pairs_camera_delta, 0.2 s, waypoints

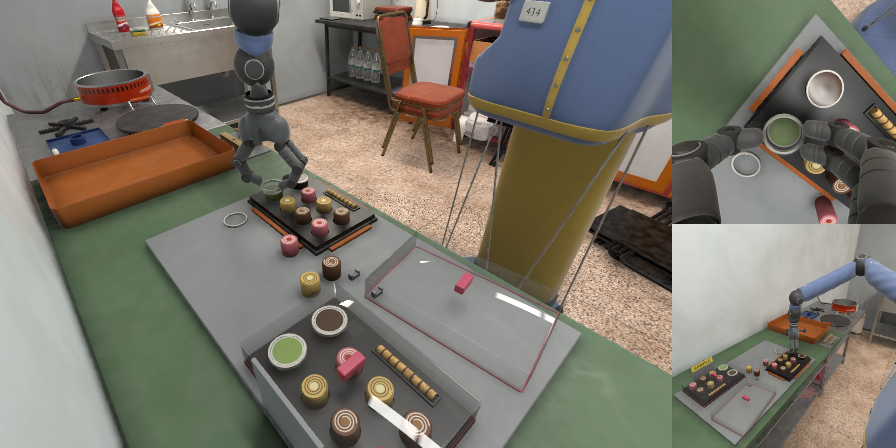R -150 -94 841, 2 80 60, 98 9 -17, 44, tips 0 -36 160, 15 31 160, -15 31 160. Camera 490, -2 -80 -60

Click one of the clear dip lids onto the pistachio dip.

position x=+0 y=+1 z=-1 grip=-15 thumb thumb_x=+0 thumb_y=+3 thumb_z=-2 index index_x=+0 index_y=-2 index_z=+0 middle middle_x=+0 middle_y=-2 middle_z=-1
